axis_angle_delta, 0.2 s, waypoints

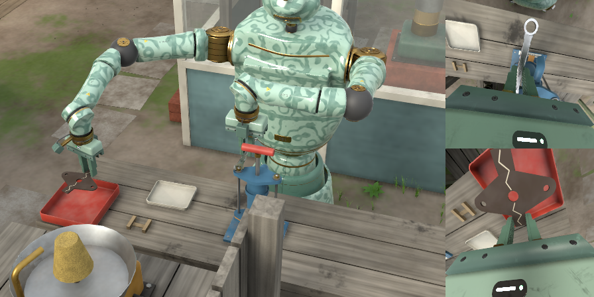R 555 -516 125, -1 1 -100, -25 -97 0, 25. L 458 -36 246, -2 0 -100, 3 100 0, 13. Base. Camera 1803 386 1316, -75 -28 -60, -33 94 -2

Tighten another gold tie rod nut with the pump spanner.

right position: 0.0 0.0 0.0; gripper: 0.1
left position: 0.1 1.0 -0.1; rotation: 0.05 -0.04 -1.00 7.5; gripper: 0.0
base: 0.0 0.0 0.0
